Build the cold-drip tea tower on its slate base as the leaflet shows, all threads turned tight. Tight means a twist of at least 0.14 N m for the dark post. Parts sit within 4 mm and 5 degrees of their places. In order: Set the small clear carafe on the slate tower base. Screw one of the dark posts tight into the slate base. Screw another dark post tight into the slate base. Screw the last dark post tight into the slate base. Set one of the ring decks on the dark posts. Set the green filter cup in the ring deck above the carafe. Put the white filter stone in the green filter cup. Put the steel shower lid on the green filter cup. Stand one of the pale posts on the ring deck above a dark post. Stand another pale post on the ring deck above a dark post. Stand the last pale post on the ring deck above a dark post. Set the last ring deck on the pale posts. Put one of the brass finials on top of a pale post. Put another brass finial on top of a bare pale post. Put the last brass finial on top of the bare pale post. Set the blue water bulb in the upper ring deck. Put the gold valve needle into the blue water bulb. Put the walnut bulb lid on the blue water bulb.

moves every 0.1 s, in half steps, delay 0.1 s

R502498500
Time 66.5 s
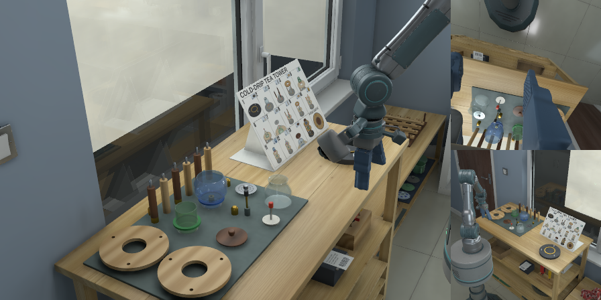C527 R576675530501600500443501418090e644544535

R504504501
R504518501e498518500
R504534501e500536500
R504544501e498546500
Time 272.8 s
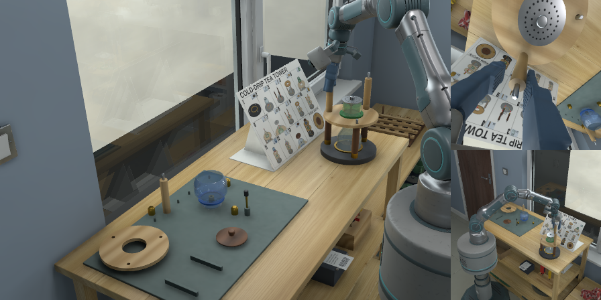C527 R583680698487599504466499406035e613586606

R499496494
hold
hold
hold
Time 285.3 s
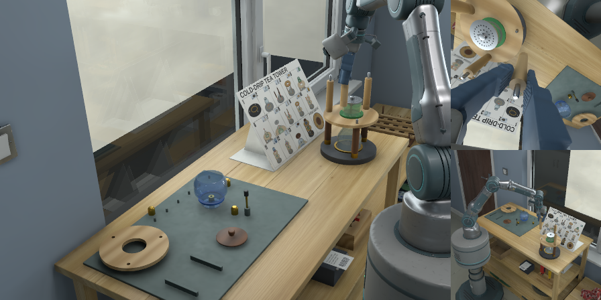C527 R592661666486599504467499406022e609572571

R536538514
R511544504
R501528496
R501508496
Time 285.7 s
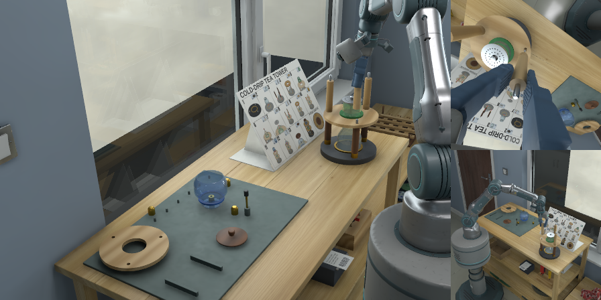C527 R601668671487599504467500406022e612576576

hold
hold
hold
hold
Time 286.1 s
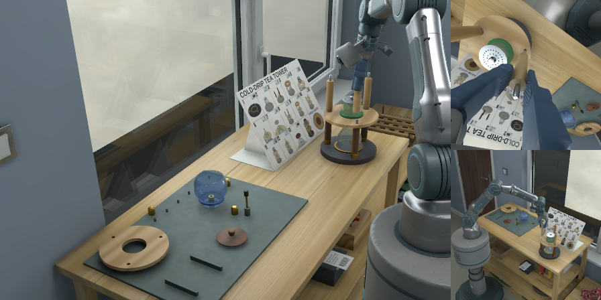C527 R601669670487599504466500406022e613576576

R499496496
R497496495
hold
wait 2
R505510495
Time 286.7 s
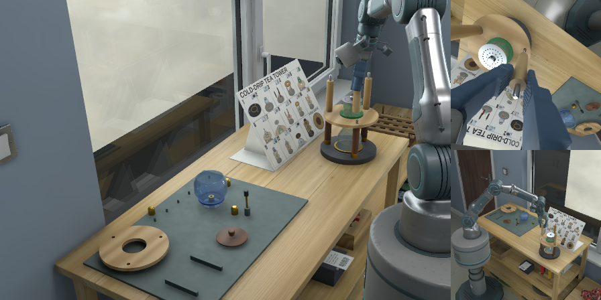C527 R601669670488599505466500406022e612576576

R509524493
R509526493
R505520495
R501518496
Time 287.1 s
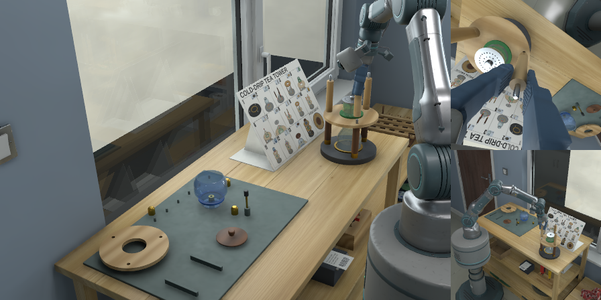C527 R602674670487599504467500406022e613576577

R498518498
R500520498
R501520496
R501512496
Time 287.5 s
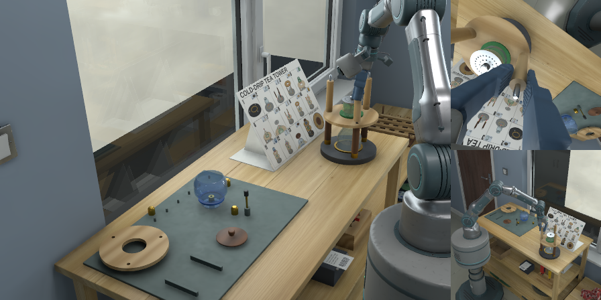C527 R602679670488599505466500406022e613578579

hold
hold
R501498496500500500513
hold
hold
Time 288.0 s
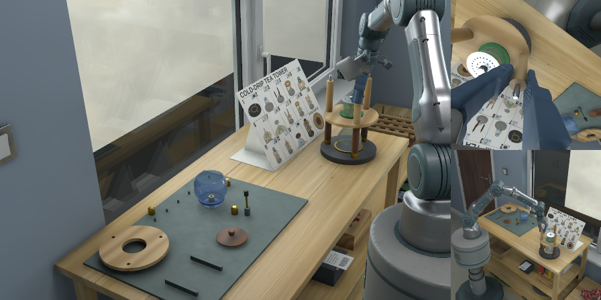C527 R602680670488599505466500406022e613578579

hold
R500496498
R499496496
R499496492
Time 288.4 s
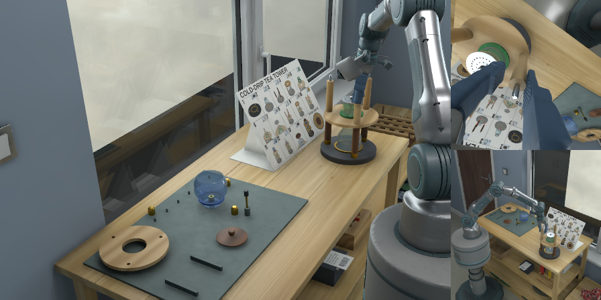C527 R602680670488599504466500406035e613578579

hold
hold
hold
hold
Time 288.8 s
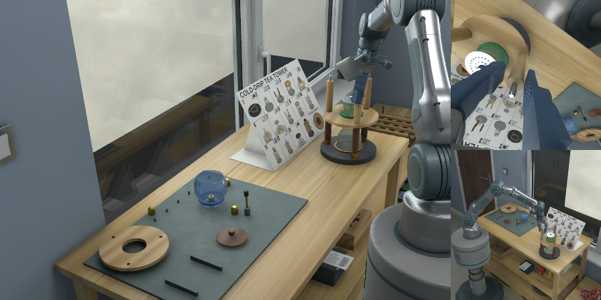C527 R602680669488599505466500406035e613577578

hold
hold
R501472496
R499442496
R493408491
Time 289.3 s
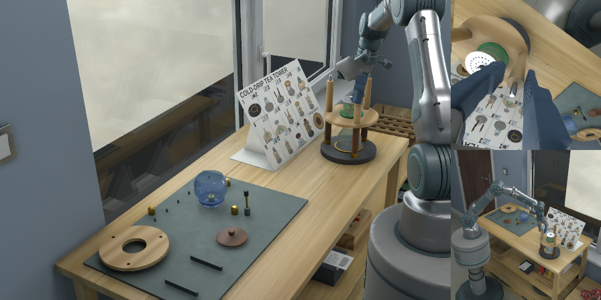C527 R602678669488599504466500406035e613577578

R483392483500502500540
R459404467500508500540
R435434450500514500540
R413476437498522500523
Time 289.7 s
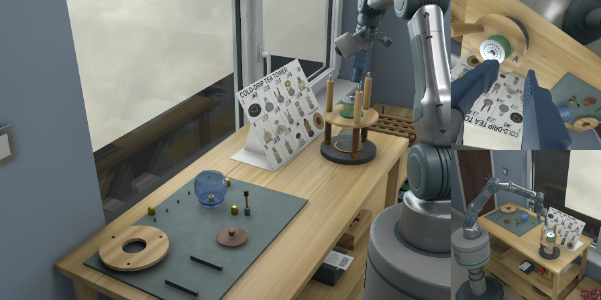C527 R598659666488599505464500407056e611571570

R403508429498528500500
R399528426498530500500
R399532424498532500500
R399534424498532500500
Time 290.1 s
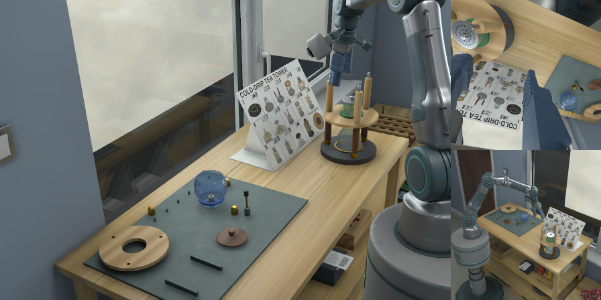C527 R578659652490599507447500415079e604565559

R401534426498532500500
R401534426498532500500
R401536426498532500500
R399536424498532500500
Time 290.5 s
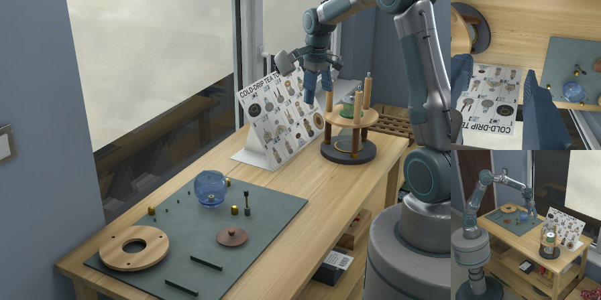C527 R554668635494600508426501433079e594563551

R401534424498532502500
R401534424498532502500
R401534426498532502500
R399536426498532502500
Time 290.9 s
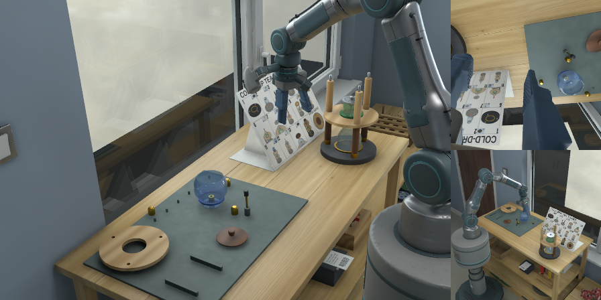C527 R535675621496600508414501450079e587564549

R399536424496530501500
R401534424496530501500
R401534426498532502500
R399534426498532502500
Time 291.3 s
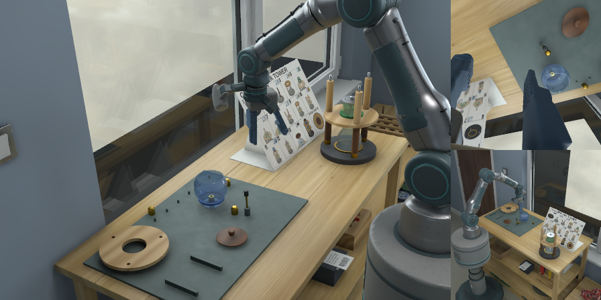C527 R511684603499600506404501474079e571569547

R399534426498532502500
R401534426498532502500
R401534426495532503500
R401536426495532503500
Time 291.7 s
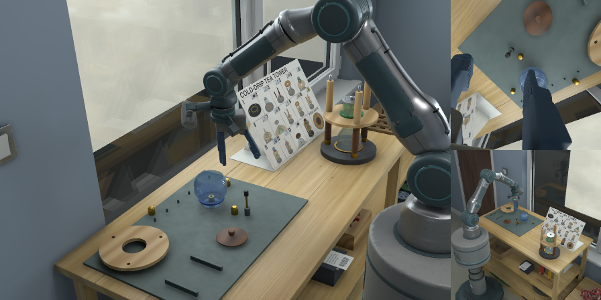C527 R489692588501600505400501498079e557577544

R401536426497532504500
R401534426498532502500
R401534428497532504500
R401536428497532504500
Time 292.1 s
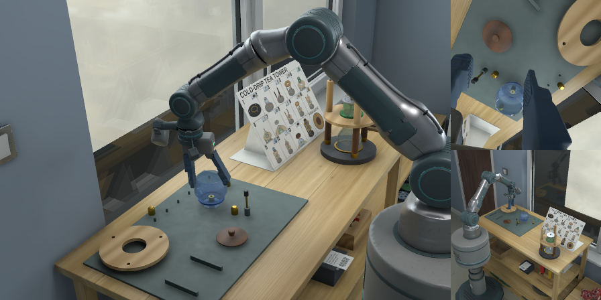C527 R467700572502600503402501522079e541589539

R403534429497532504500
R403534429495532503500
R404536431495530503500
R421546442497524504500
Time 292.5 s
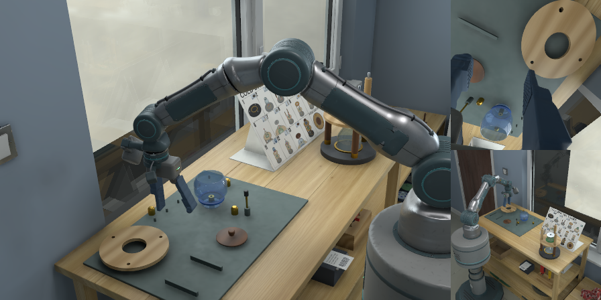C527 R445708557501600501410501544079e527606533

R442556458500518502500
R469558479500510502500
R489550494
R500526500
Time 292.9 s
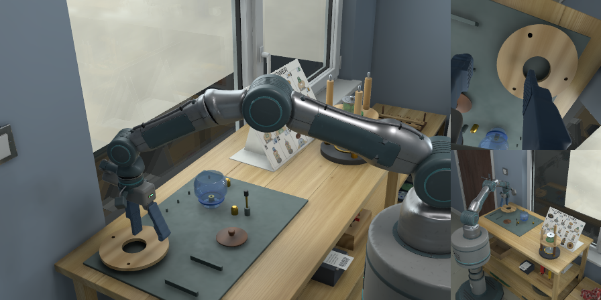C527 R435719549502600501416501554079e521619531

R504506501
hold
hold
hold
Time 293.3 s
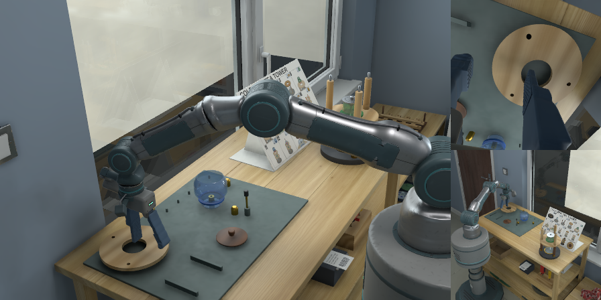C527 R434723548501600500416500554079e520620531

hold
R506496503
R505496505
hold
R504496501
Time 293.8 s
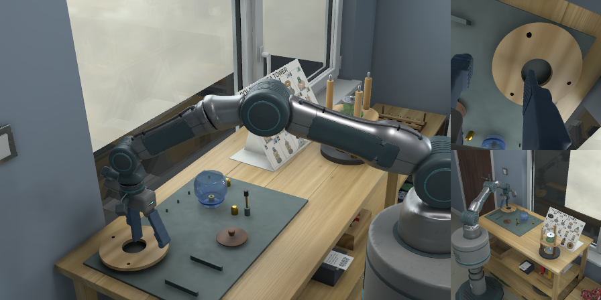C527 R434723549500600500416500554079e521620531

hold
hold
R504512501
R506528501
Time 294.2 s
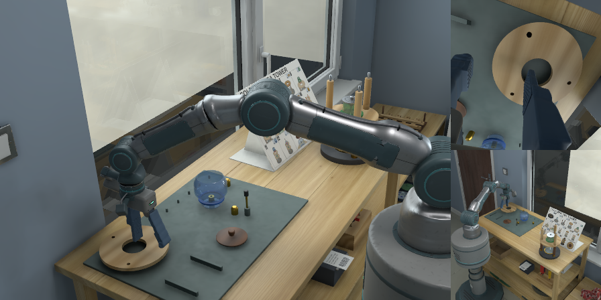C527 R435723549500600500416500554079e521620531

R506544499
R506546499
R506540499
R506524499500500502500
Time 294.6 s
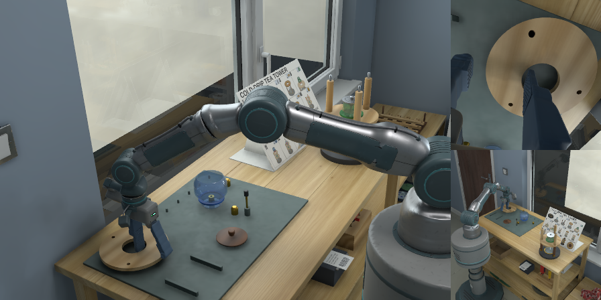C527 R435732549501600500416500554079e519624531

R507512497
R506502499
R504498499
hold
